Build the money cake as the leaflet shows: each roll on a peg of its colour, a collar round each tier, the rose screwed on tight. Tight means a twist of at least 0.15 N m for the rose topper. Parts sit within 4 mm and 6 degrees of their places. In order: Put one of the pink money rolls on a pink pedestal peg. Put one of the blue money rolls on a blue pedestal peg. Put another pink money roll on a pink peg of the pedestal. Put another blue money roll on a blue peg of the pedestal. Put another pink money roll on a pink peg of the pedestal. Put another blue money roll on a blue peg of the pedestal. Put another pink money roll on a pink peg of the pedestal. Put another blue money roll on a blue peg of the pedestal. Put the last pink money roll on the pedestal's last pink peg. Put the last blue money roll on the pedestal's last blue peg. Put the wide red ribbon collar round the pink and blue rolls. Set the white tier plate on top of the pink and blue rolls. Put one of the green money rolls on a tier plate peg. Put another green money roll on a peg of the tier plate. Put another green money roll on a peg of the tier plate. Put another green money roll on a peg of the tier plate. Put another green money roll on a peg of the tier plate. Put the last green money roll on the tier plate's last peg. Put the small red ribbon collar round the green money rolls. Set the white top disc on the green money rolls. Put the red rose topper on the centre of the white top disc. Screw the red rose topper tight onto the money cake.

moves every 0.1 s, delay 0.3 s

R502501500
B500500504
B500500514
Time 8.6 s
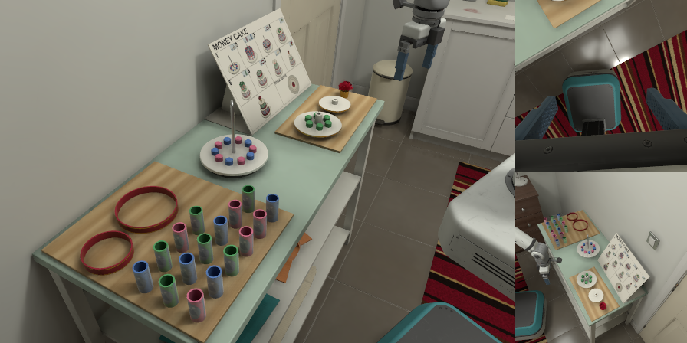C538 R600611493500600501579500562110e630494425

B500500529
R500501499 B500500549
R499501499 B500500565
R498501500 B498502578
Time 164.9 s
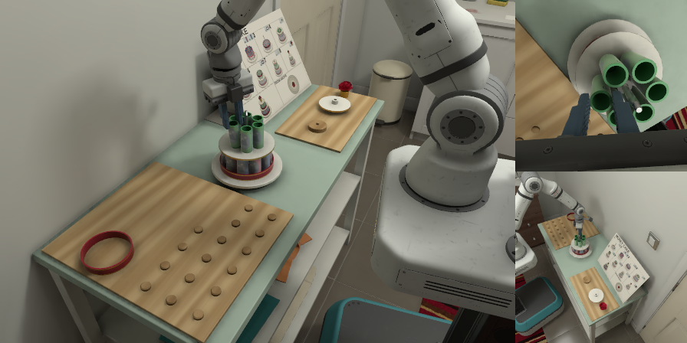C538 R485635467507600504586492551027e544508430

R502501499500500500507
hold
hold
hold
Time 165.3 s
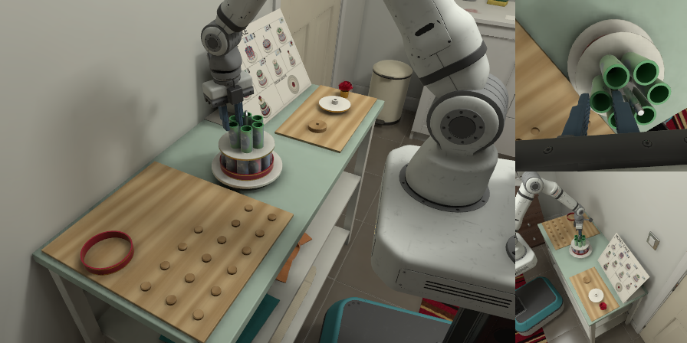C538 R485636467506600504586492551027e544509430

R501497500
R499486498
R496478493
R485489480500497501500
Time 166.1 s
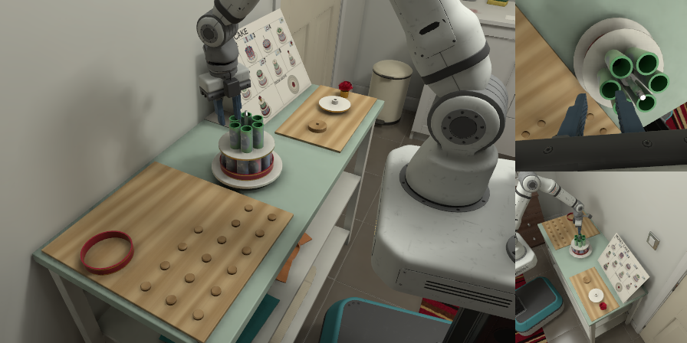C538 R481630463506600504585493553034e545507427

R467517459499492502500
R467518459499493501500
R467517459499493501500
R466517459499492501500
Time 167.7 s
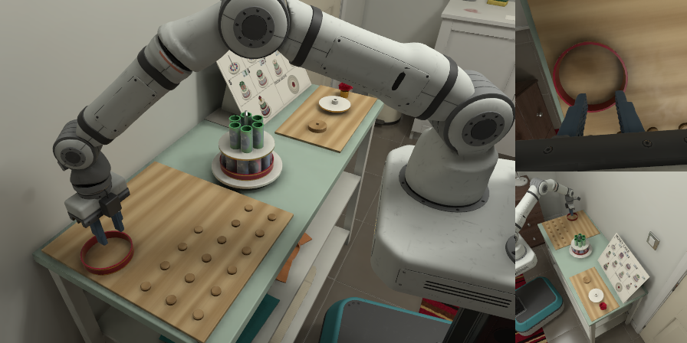C538 R422660392501600501553499585034e506548395

hold
hold
R505502501
hold
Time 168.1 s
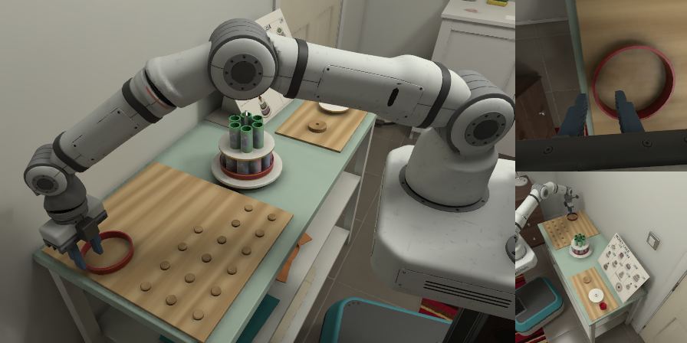C538 R414664383501600501549499587034e502559390

R506503501500500499500
R506507500
R506514498
R507518497
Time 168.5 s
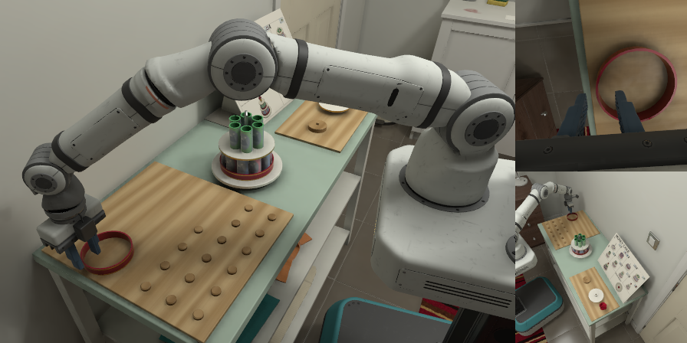C538 R413663383500600500549500587034e502559390

R508516498500500498500
R508512500
R508508500
hold
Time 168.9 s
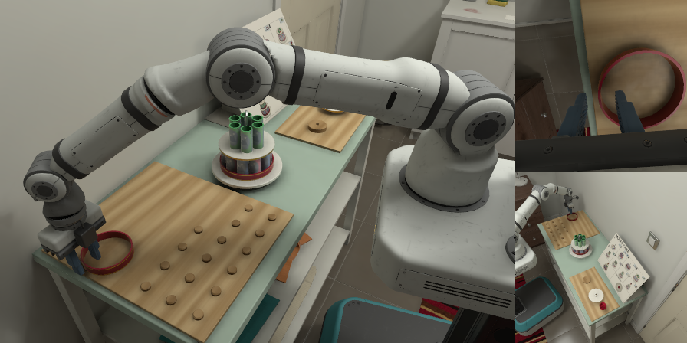C538 R413668382500600500549500587034e501562390

hold
hold
hold
hold
R511506501
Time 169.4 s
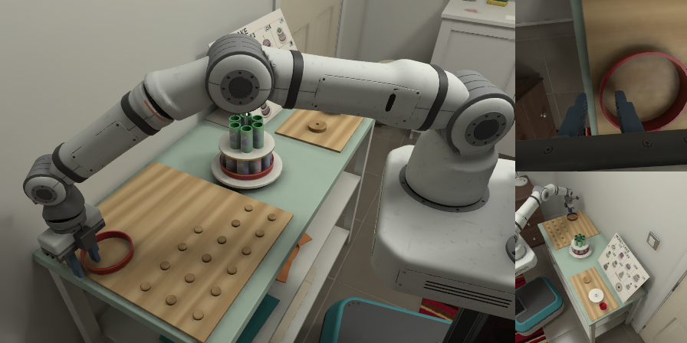C538 R412669382500600500549500587034e500564389

hold
hold
hold
R510505500500500499466
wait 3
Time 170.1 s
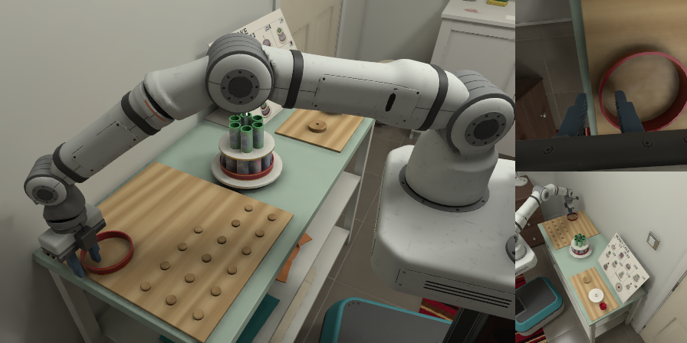C538 R413669382500600500549500587034e500564390

hold
hold
hold
hold
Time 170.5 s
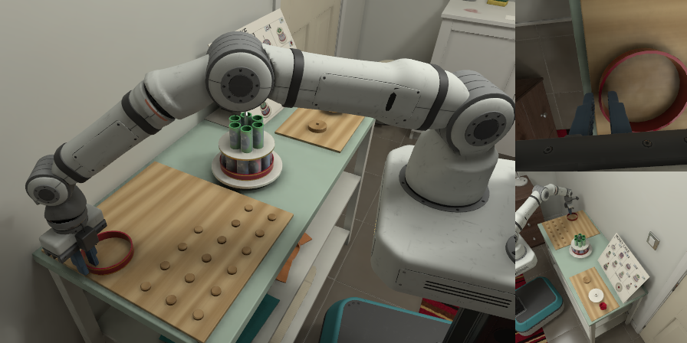C538 R413669382500600500549500587012e500564390

R508497501
R508483502
R511470506501500499500
R518465514501500500500
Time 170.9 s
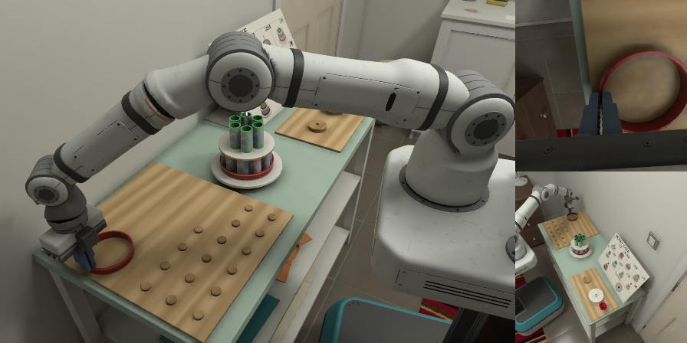C538 R413669382500600500549500587003e500564390

R527468523
R533475530500500499500
R533477534
R534478535
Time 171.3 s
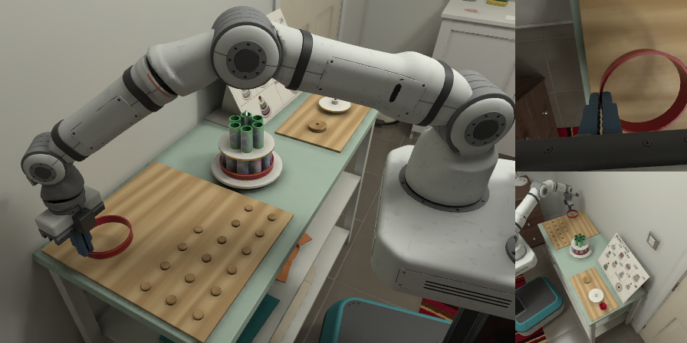C538 R415657385499600500549500587003e504552391

R535478535
R535479535
R535479535
R535479536
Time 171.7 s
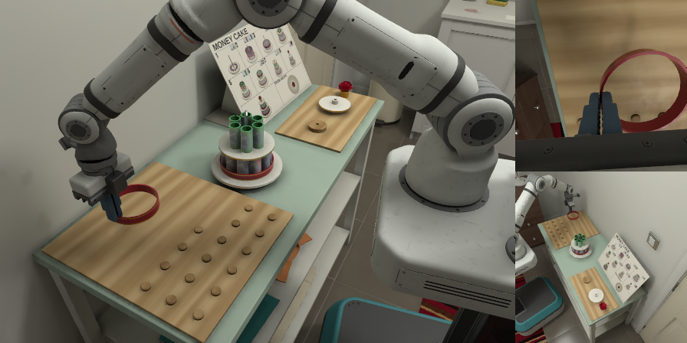C538 R429646399499600500548500587003e513533399

R535478535
R534478535
R535479535
R535479535
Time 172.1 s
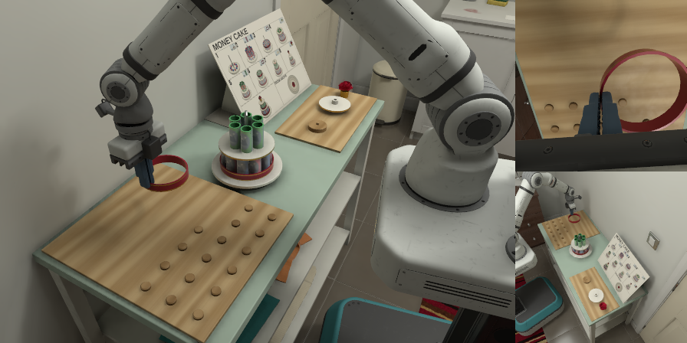C538 R444637415499600500548500588003e524520406

R535478535
R535478535
R535479535
R535479535
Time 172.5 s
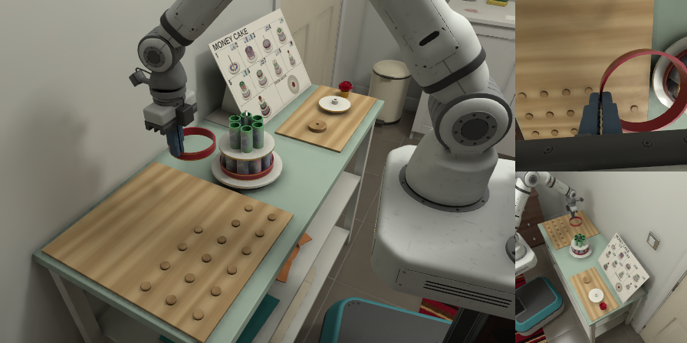C538 R458628430499600500548500587003e537509413

R535482536
R535487537
R531501532
R523520522
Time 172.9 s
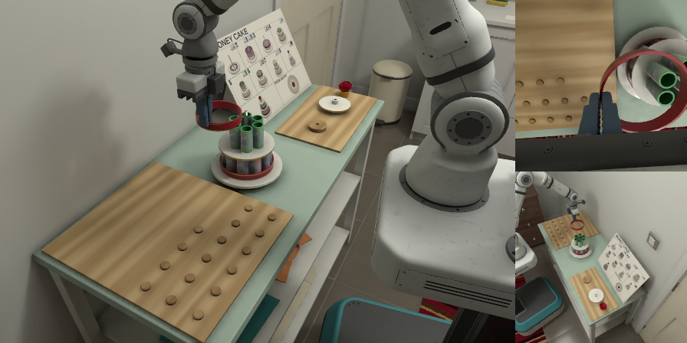C538 R473619446500600500548500587003e550502418

R513532512500500500500
R506532505
R503521501
R502509499
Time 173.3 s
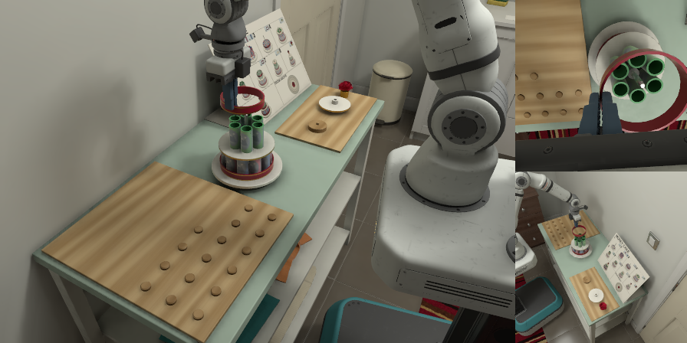C538 R485619459500600500549500587003e556500423

hold
R501500500
hold
hold
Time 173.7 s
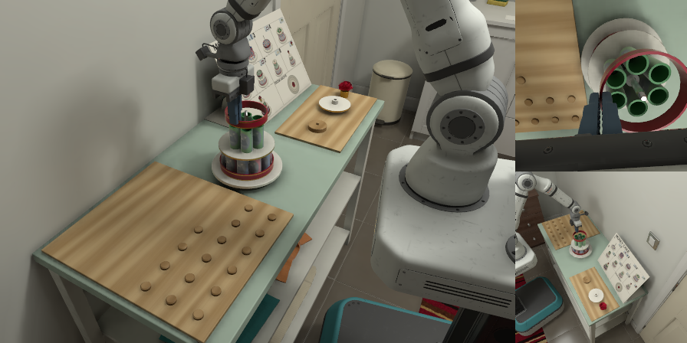C538 R487629460500600500549500587003e551503426

hold
R501499499
hold
R501500500
hold
R501500500
R501501500
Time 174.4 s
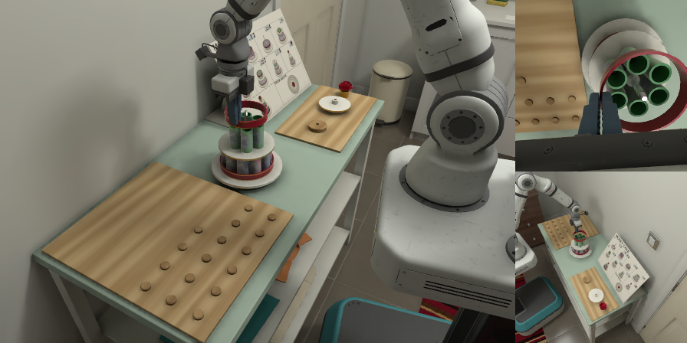C538 R486629460500600500548500587003e551503426

R502505499
R502510499
R502511500
R502509501
hold
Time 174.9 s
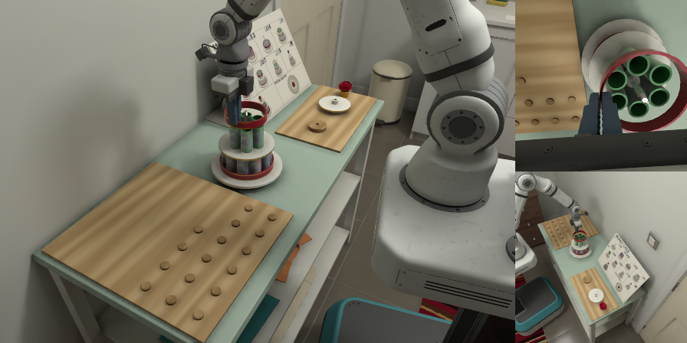C538 R486630460500600500549500587003e551503426

hold
hold
R501500499500500500514
R501500499500500500511
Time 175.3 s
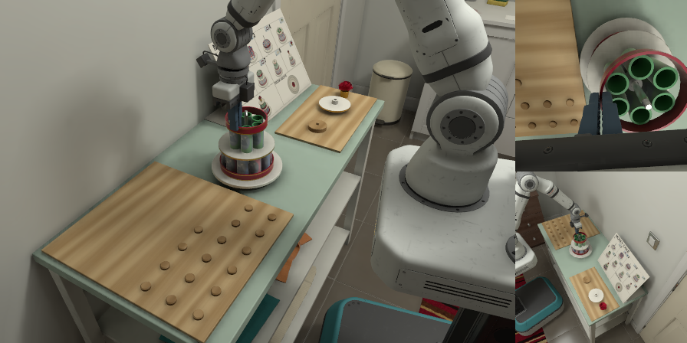C538 R486633461500600500549500587003e549505427

hold
R502500500
hold
hold
hold
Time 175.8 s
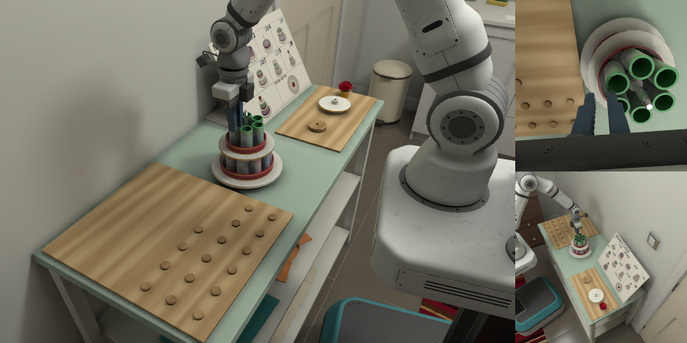C538 R486633460500600500549500587014e549505427

R502488501500500500526
R504476505
R509473514
R514478522
R515487524
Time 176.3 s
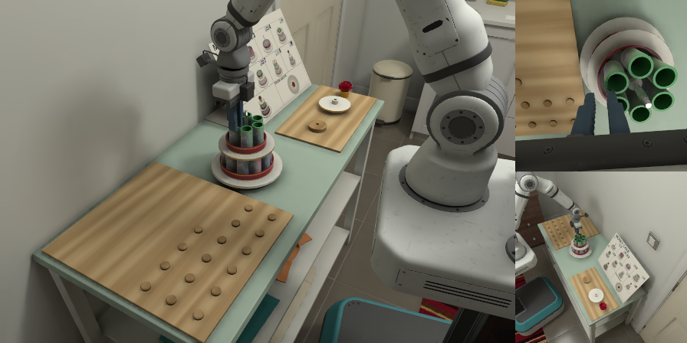C538 R487631461500600500549500587014e550504427

R514494521
R508498513
hold
hold
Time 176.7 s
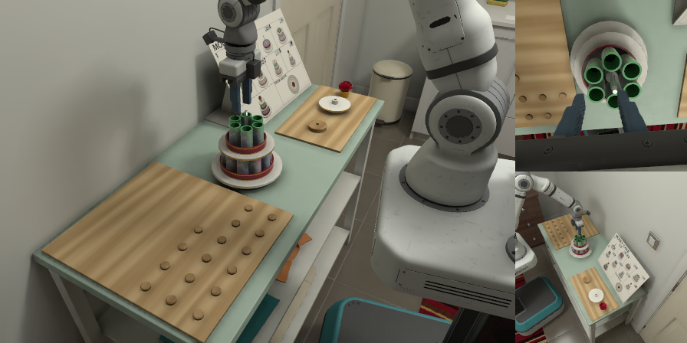C538 R491622469500600500549500587040e557501427

hold
R507494506
R514490513
R522498523
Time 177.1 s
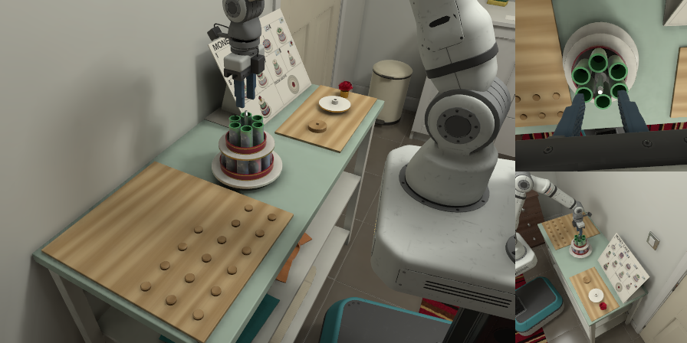C538 R493621472500600500549500587040e557501429

R528511532
R532519537
R534519538
R534519538
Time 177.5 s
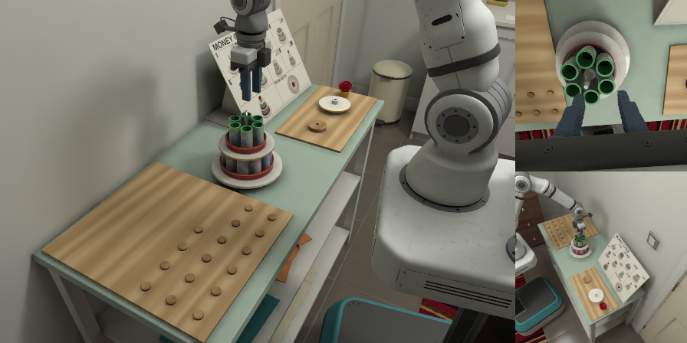C538 R498619477500600500549500587040e561500430

R533519538
R533519538500501500500
R534519537
R534519538
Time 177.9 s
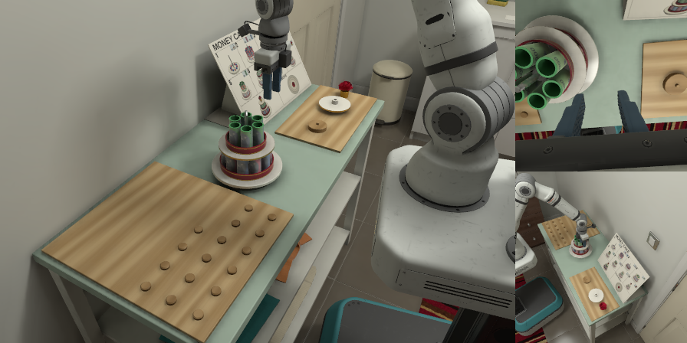C538 R511627494500600500549500587040e562503441

R533519538
R533519538
R534519538
R534519537
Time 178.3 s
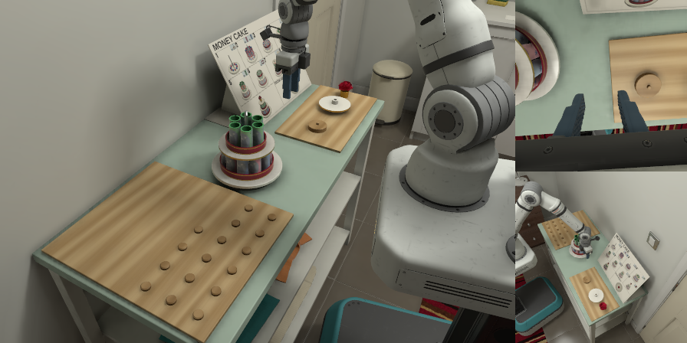C538 R525635510500600499549501587040e566509453

R533519537
R533519537
R533519538
R533520538
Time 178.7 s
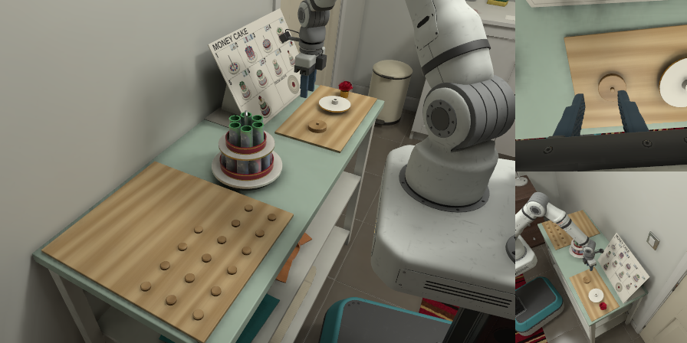C538 R539643527500600500549500587040e571517465

R533519537
R531518535
R528516531
R523514525
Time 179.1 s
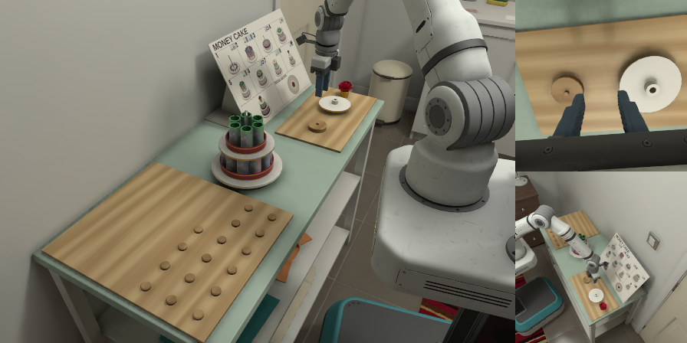C538 R553652544500600499549500587040e577528477

R518511519
R511506510
hold
R501500500
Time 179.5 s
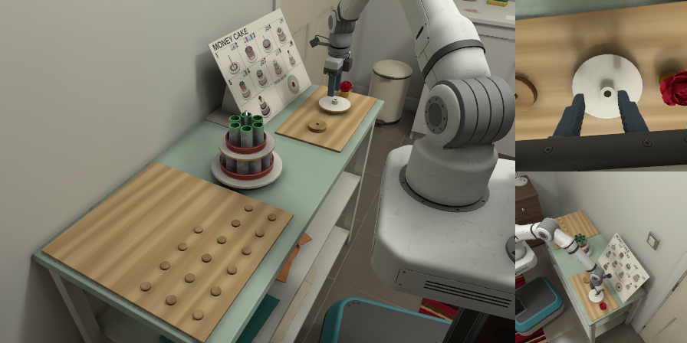C538 R564658558500600499549500587040e583539486

hold
R501502499
R499507494
R498511490500500501500
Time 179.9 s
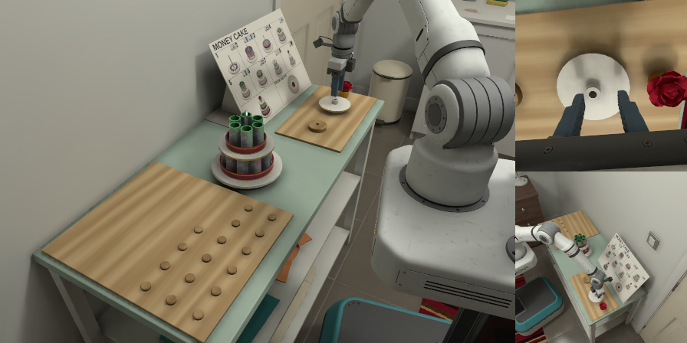C538 R567660561500600500549500587040e584541488

R499514492
R501513496
R501508499
R501503500
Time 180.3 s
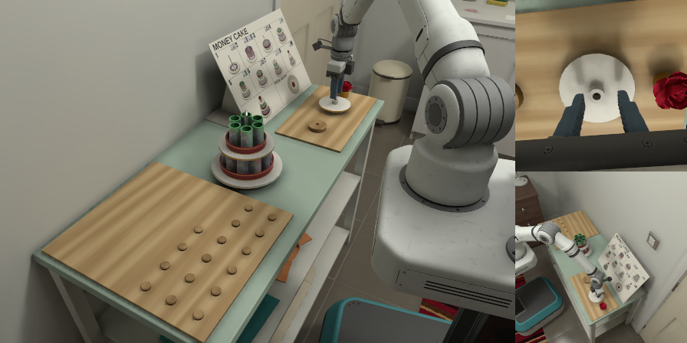C538 R566662559500600500549500587040e584541488

hold
hold
hold
R501500499500500500472
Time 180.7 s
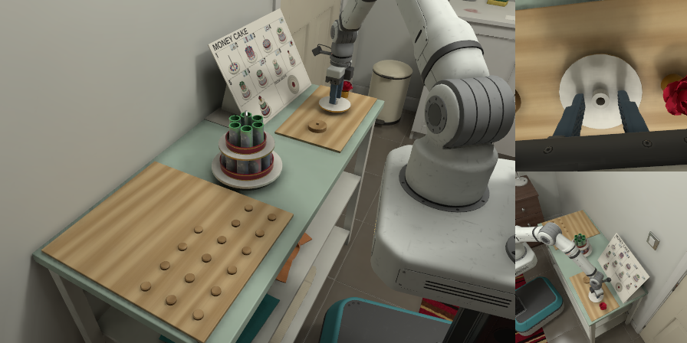C538 R566665558500600500549500587040e583543488

hold
hold
hold
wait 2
R501499499
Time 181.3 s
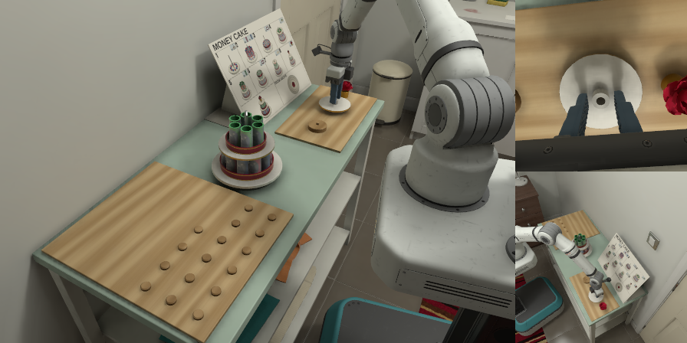C538 R566665558500600500549500587027e583543488

R501487499
R499472497
R492463489
R484463479
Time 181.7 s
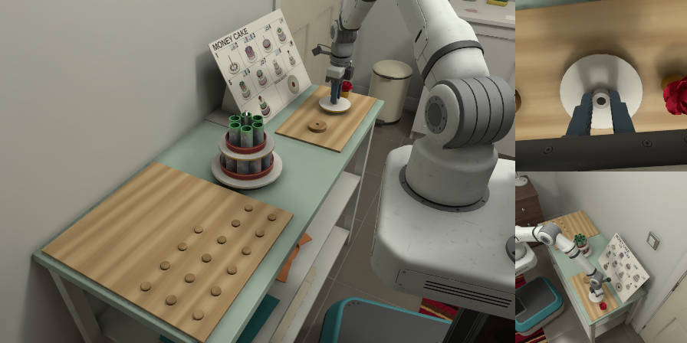C538 R566665558500600500549500587021e583543488

R475470469
R470478462
R467482460
R467483460
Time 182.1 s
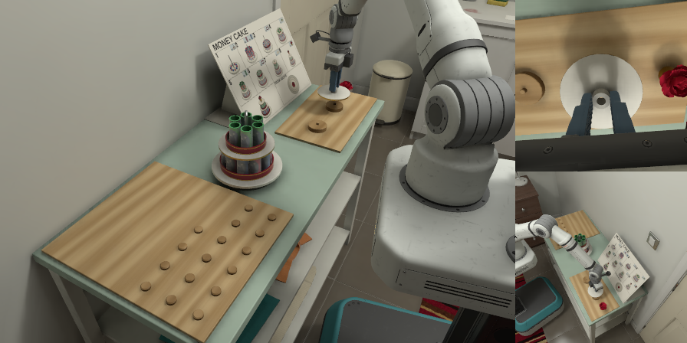C538 R562651553500600501549500587021e582531481

R467483459
R467483459
R467482460
R467482460
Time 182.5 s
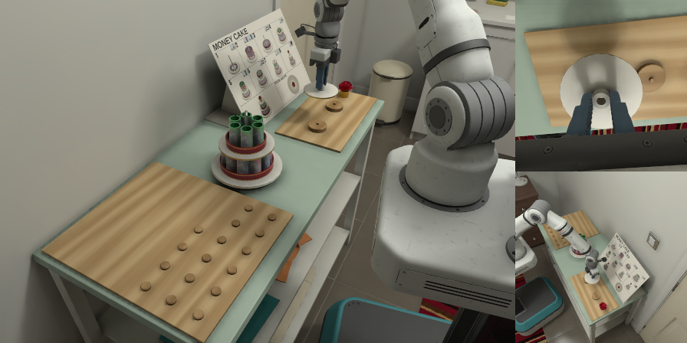C538 R548642537500600501549499587021e575519469

R467482460
R467483460
R467483460
R467482460
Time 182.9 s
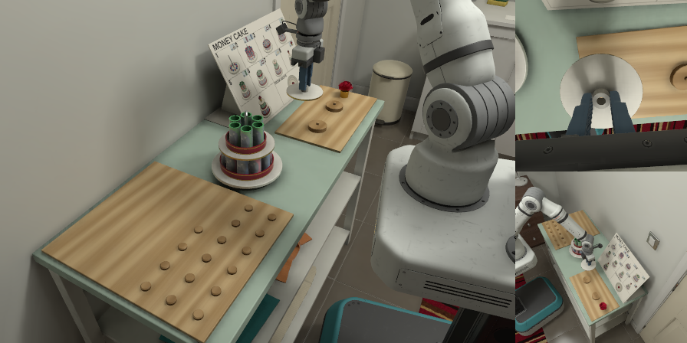C538 R533634519500600501549500587021e569510456

R468482460500499500500
R467482460
R467483460
R467483460
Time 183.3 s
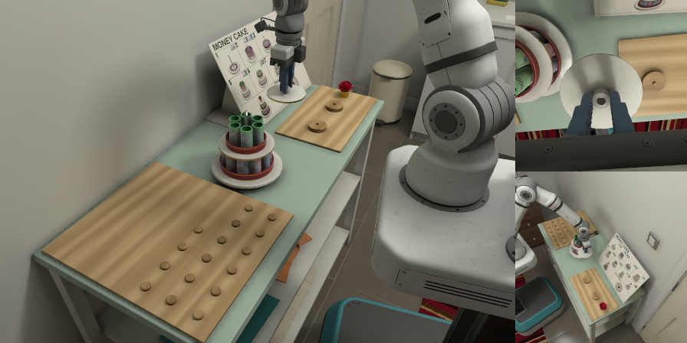C538 R518627501500600500549500587021e565504444

R469487462
R471493465
R479505475
R488514485
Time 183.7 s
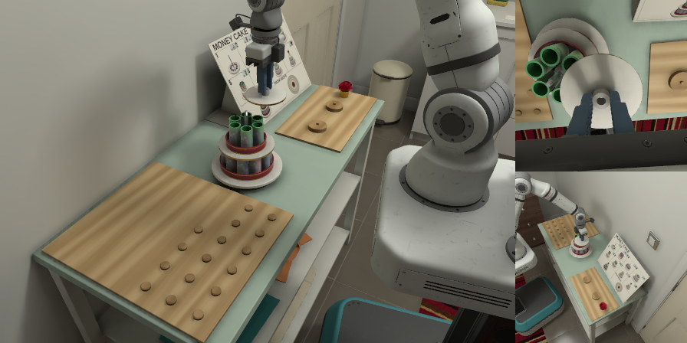C538 R503619484500600501549499587021e563500432

R496512493
hold
hold
hold
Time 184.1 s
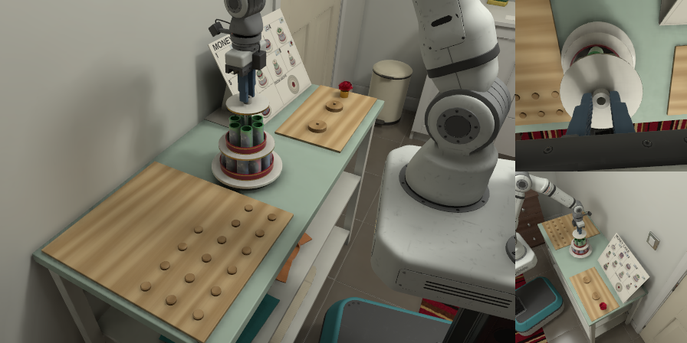C538 R493620472500600501549499587021e558500428

hold
hold
R501506500
R500512500
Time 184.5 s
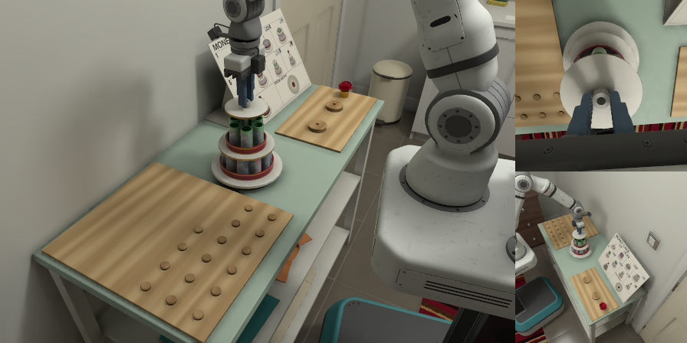C538 R493621472500600500549500587021e558500428

R500515500
R501513500
R502507500
hold
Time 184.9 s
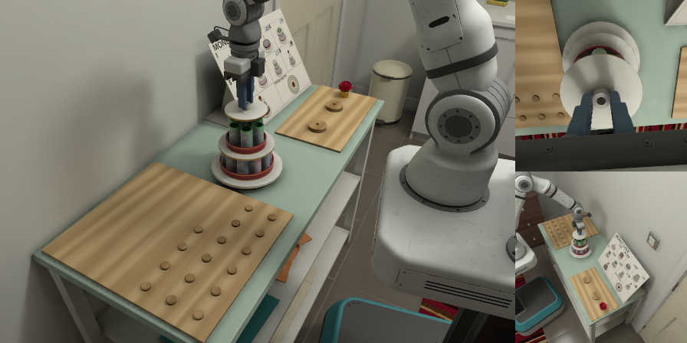C538 R492624472500600500549500587021e556501429

hold
R502504500
R502508500
R501509500
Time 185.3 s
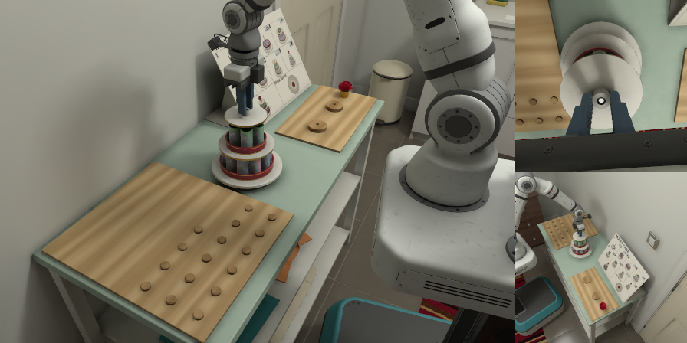C538 R492627472500600500549500587021e555503430

R501507499
R501504499
hold
hold
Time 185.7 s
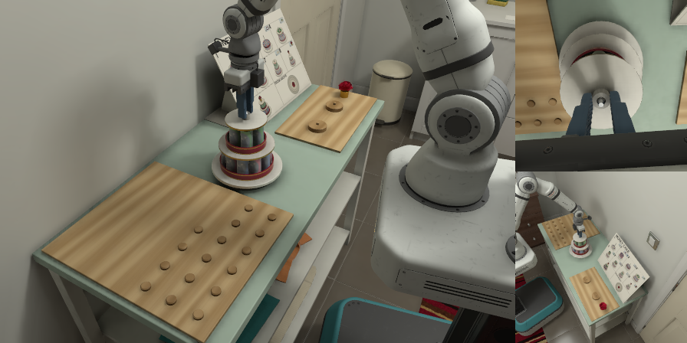C538 R492630472500600500549500587021e553504431

R502500500
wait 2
R501500500500500500540
R501500500500500500540
R502500500500500500540
R502500500500500500540
R502500500500500500537
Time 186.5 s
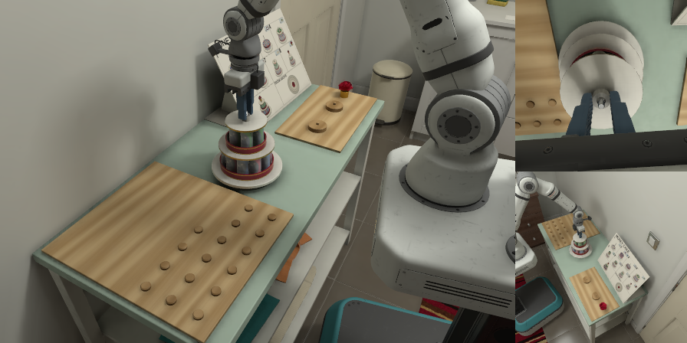C538 R492631472500600500549500587021e553504432

hold
hold
hold
hold
